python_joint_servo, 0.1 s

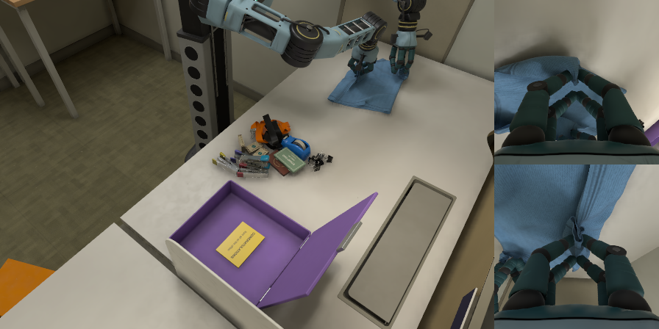R joints 73 3 -92 70 -95 62 64, 462 137 806, -3 39 -92, -100 -4 2, 0, tips 18 -6 132, 19 10 132, -19 7 132, -19 -7 132. L joints 75 42 -90 75 -89 59 -29, 589 190 806, 18 -30 -94, 46 -82 35, 0, tips 19 6 132, 19 -10 133, -19 -5 132, -19 5 132. Torso joints 652. Base. Camera 586 -1025 1563, -29 57 -77, 89 45 0
right.servo_j([1.273, 0.045, -1.598, 1.229, -1.651, 1.074, 1.113])
right.gripper.move(0.000)
right.move_thumb(0.018, -0.006, 0.132)
right.move_index(0.019, 0.010, 0.132)
right.move_middle(-0.019, 0.007, 0.132)
right.move_ring(-0.019, -0.007, 0.132)
left.servo_j([1.313, 0.732, -1.570, 1.318, -1.554, 1.036, -0.511])
left.gripper.move(0.000)
left.move_thumb(0.019, 0.006, 0.132)
left.move_index(0.019, -0.010, 0.133)
left.move_middle(-0.019, -0.005, 0.132)
left.move_ring(-0.019, 0.005, 0.132)
torso.move(0.652)
base.move(0.000, 0.000, 0.000)

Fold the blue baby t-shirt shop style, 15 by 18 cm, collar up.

right.servo_j([1.313, 0.026, -1.606, 1.264, -1.673, 1.100, 1.113])
right.move_thumb(0.018, 0.011, 0.123)
right.move_index(0.019, -0.017, 0.117)
right.move_middle(-0.019, -0.017, 0.118)
right.move_ring(-0.019, 0.017, 0.117)
left.move_thumb(0.019, -0.013, 0.122)
left.move_index(0.019, 0.017, 0.118)
left.move_middle(-0.019, 0.018, 0.118)
left.move_ring(-0.019, -0.018, 0.118)
